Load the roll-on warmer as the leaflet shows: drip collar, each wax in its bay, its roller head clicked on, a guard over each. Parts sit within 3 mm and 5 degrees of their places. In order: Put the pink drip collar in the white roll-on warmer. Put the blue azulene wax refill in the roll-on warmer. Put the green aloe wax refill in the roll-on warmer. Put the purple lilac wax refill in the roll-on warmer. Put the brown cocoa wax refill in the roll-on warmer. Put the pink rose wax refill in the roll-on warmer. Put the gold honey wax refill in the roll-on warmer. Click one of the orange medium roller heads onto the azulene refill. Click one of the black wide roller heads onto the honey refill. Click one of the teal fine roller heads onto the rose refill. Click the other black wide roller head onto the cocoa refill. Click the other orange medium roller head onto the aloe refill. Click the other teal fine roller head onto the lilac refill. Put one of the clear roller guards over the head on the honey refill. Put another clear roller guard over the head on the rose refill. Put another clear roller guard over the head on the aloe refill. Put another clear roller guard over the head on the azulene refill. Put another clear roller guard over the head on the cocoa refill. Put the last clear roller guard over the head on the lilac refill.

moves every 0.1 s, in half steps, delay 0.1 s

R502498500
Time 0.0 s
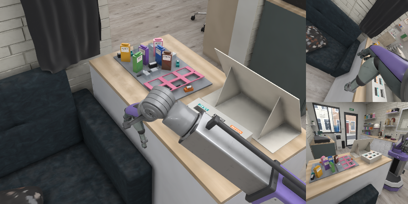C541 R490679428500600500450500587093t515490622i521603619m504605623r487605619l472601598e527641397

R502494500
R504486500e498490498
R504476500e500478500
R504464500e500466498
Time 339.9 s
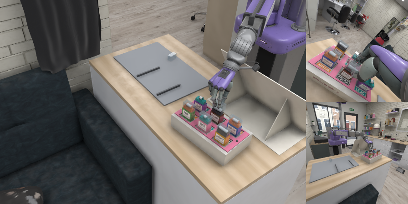C541 R570705492495598481430483430020t515530623i524566623m506565623r492529566l483531558e600661547

R494498498
R494498496
R494498496502500496500
R496498498506500494500
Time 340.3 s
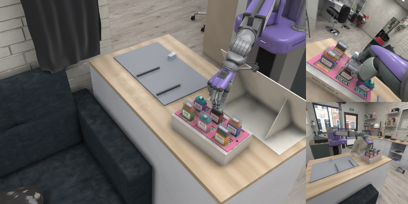C541 R569705492496598482430484430020t515530623i524566623m506565623r492529566l483531558e599661546

R494498498511500487500
R494500496515498485500
R496502498513498487500
R500504502512500495500
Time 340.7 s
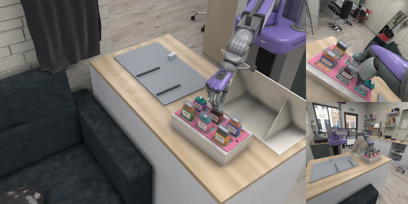C541 R569705491504599490430496429020t515530623i524566623m506565623r492529566l483531558e594658541

R504508502512500505500
R506510498513500511500
R506510498509500507500
R502506500504500504500
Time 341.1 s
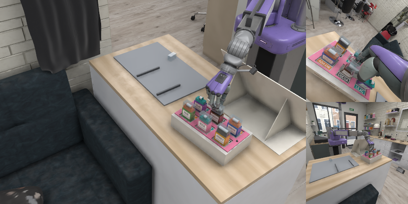C541 R569707491501600498430499429020t515530623i524566623m506565623r492529566l483531558e596659537

hold
hold
R500498504
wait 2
R500500502
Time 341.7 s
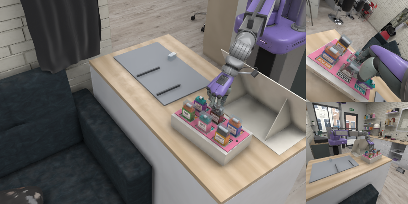C541 R569708491500600499430500429020t515530623i524566623m506565623r492529566l483531558e597659537

R500502502t500506498i500497499m500496499r500500499
Rt500502500i500499500m500499500
Rt500499500i500501500m500501500r499500500l499500500
Rr499500500l500500499
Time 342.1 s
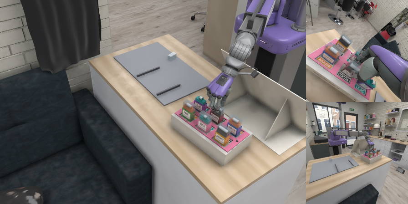C541 R569709491500600499430500429023t515529623i524567623m506566623r492529566l482531558e597659537

Rt500499500i500501500m500501500r500500499l501500500
Ri500501500m500501500r501500500l501500500
Rt500497500i500503500m500503500
Rt500494500i500506500m500506500r500500503l500500504
Rr499500505l500500505
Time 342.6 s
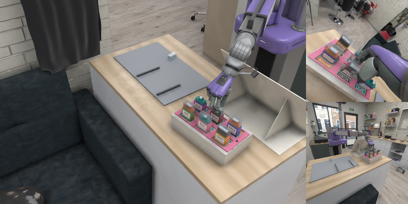C541 R569709491500600499430500429029t514526623i524570623m506570623r492529567l483531559e597659537

Rt500496499r499500506l500499507
Rr500500505l500501508
Ri500499500r500501503
R498494504t501500500i500499500r500501503
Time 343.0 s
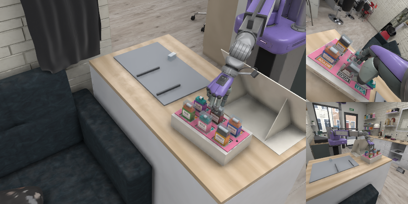C541 R569709491500600499430500429036t514522622i524573623m506573623r492529575l482531567e597659537

R496480504m500500499l500501502
R491466511r499501502l500501502
R472464530500494500500l500501502
R447470552500490500500r500501501l500501502
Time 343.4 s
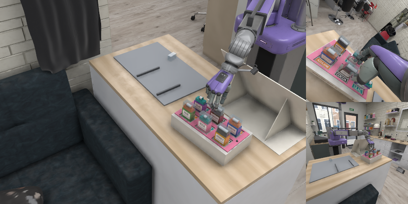C541 R568705492500600499430500428035t515522622i524572623m506573623r491531577l482532569e596657537

R431490569500486500500
R425508577500482500500
R426516583500480500500
R428518587500480500500
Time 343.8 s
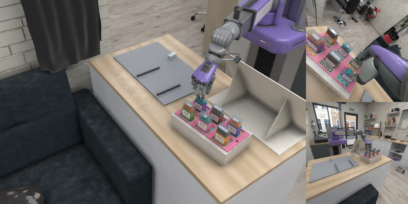C541 R552704508501600499440500420035t515522622i524572623m506573623r492531578l482532570e580656553

R432518589500478500500
R436516593500476500500
R441516596500474500500
R447516600500472502500
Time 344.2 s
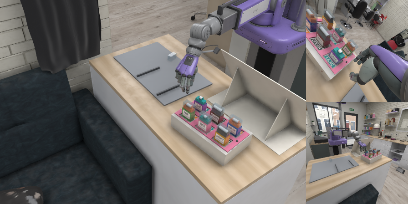C541 R540708524501600499452499412035t515522622i524572623m506573623r492531578l482532570e569658566

R453518602502468502500
R457516605502468500500
R463516607502466500500
R471516608500464500500
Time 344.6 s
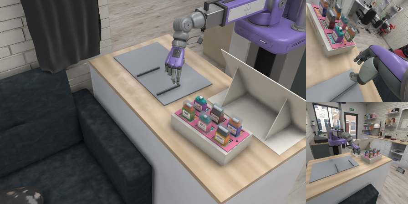C541 R531711545501600499473499404035t515522622i524572623m506573623r492531578l482532570e557661585

R479516608500462500500
R485514607502462500500
R493512607502462500500
R499512604502462500500
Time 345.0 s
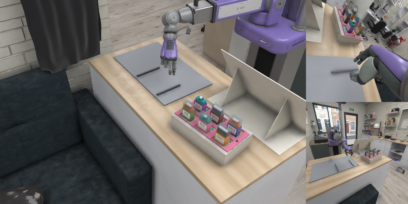C541 R527715569500600499502499400035t515522622i524572623m506573623r492531578l482532570e545665607

R503512602502460500500
R507512600502460500500
R509510598502462500500
R509510600502462500500
